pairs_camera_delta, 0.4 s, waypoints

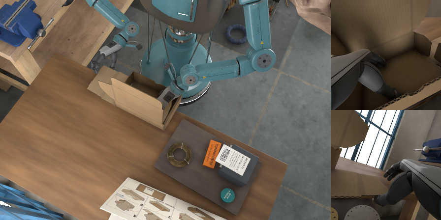R -277 -177 1397, -31 89 35, -67 6 -74, 60, tips 15 10 124, 21 84 125, 4 84 125. L -50 -22 1342, -43 20 88, 45 -79 40, 88, tips 15 5 125, 21 -98 126, 4 -98 125. Base. Camera 1252, 3 -38 -92

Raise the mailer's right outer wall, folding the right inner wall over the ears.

R: position x=+8 y=-12 z=-52 rotation rx=+0.0 ry=+3.8 rz=-7.5 grip=-1 thumb thumb_x=+0 thumb_y=+0 thumb_z=+0 index index_x=+0 index_y=+0 index_z=+0 middle middle_x=+0 middle_y=+0 middle_z=+0 | L: position x=+2 y=+2 z=+8 rotation rx=-0.1 ry=+0.3 rz=-0.1 grip=-3 thumb thumb_x=-5 thumb_y=-2 thumb_z=-1 index index_x=+0 index_y=+0 index_z=+0 middle middle_x=-1 middle_y=+2 middle_z=+0 | base forward=+0 left=+0 turn_left=+0.0
